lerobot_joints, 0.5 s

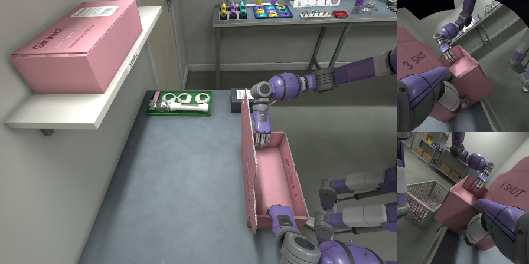R joints 75 14 -56 72 90 -79 -74, 459 62 826, -7 16 -98, -41 89 18, 3, tips 15 43 119, 22 61 124, 5 62 124, -13 62 121. L joints 3 41 36 104 93 -92 -76, 310 382 839, 7 -15 -99, -41 90 -17, 9, tips 16 -38 123, 21 -62 125, 4 -63 124, -13 -64 121. Torso joints 427. Base. Camera 374 705 1552, 37 -58 -73, -88 -48 -6
{"right_j1.pos": 74.6, "right_j2.pos": 13.6, "right_j3.pos": -55.7, "right_j4.pos": 72.0, "right_j5.pos": 89.8, "right_j6.pos": -79.0, "right_j7.pos": -73.7, "right_grip.pos": 3, "right_thumb_x.pos": 14.8, "right_thumb_y.pos": 43.4, "right_thumb_z.pos": 119.5, "right_index_x.pos": 21.9, "right_index_y.pos": 61.1, "right_index_z.pos": 124.5, "right_middle_x.pos": 4.7, "right_middle_y.pos": 61.8, "right_middle_z.pos": 124.1, "right_ring_x.pos": -12.8, "right_ring_y.pos": 62.3, "right_ring_z.pos": 121.5, "left_j1.pos": 3.3, "left_j2.pos": 41.0, "left_j3.pos": 36.0, "left_j4.pos": 103.8, "left_j5.pos": 93.1, "left_j6.pos": -92.2, "left_j7.pos": -75.9, "left_grip.pos": 10, "left_thumb_x.pos": 15.7, "left_thumb_y.pos": -38.2, "left_thumb_z.pos": 122.6, "left_index_x.pos": 20.9, "left_index_y.pos": -62.1, "left_index_z.pos": 124.7, "left_middle_x.pos": 4.4, "left_middle_y.pos": -63.0, "left_middle_z.pos": 124.4, "left_ring_x.pos": -12.6, "left_ring_y.pos": -64.3, "left_ring_z.pos": 120.5, "t1.pos": 426.9, "forward.pos": 0.0, "left.pos": 0.0, "turn_left.pos": 0.0}

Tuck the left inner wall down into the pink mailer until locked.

{"right_j1.pos": 74.2, "right_j2.pos": 13.5, "right_j3.pos": -55.7, "right_j4.pos": 70.9, "right_j5.pos": 89.9, "right_j6.pos": -78.9, "right_j7.pos": -74.7, "right_grip.pos": 0, "right_thumb_x.pos": 18.1, "right_thumb_y.pos": 62.7, "right_thumb_z.pos": 110.8, "right_index_x.pos": 20.5, "right_index_y.pos": 45.5, "right_index_z.pos": 118.6, "right_middle_x.pos": 4.7, "right_middle_y.pos": 54.4, "right_middle_z.pos": 120.6, "right_ring_x.pos": -12.4, "right_ring_y.pos": 58.3, "right_ring_z.pos": 120.3, "left_j1.pos": 3.4, "left_j2.pos": 42.3, "left_j3.pos": 34.2, "left_j4.pos": 106.1, "left_j5.pos": 90.1, "left_j6.pos": -91.3, "left_j7.pos": -72.9, "left_grip.pos": 14, "left_thumb_x.pos": 16.7, "left_thumb_y.pos": -35.6, "left_thumb_z.pos": 121.5, "left_index_x.pos": 21.8, "left_index_y.pos": -66.1, "left_index_z.pos": 124.7, "left_middle_x.pos": 4.4, "left_middle_y.pos": -67.9, "left_middle_z.pos": 124.2, "left_ring_x.pos": -12.6, "left_ring_y.pos": -68.7, "left_ring_z.pos": 120.6, "t1.pos": 426.5, "forward.pos": 0.1, "left.pos": -0.1, "turn_left.pos": 0.0}
